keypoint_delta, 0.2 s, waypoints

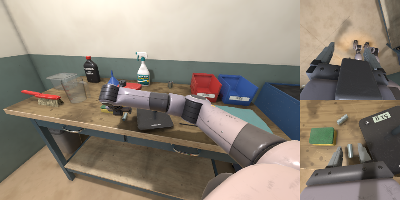R -130 336 484, 2 76 65, 100 0 -3, 48. L -539 229 73, 0 100 0, 85 0 53, 94. Camera 1290, 0 49 87, 100 0 0

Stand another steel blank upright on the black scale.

R497503500508496506507498497 L500500500
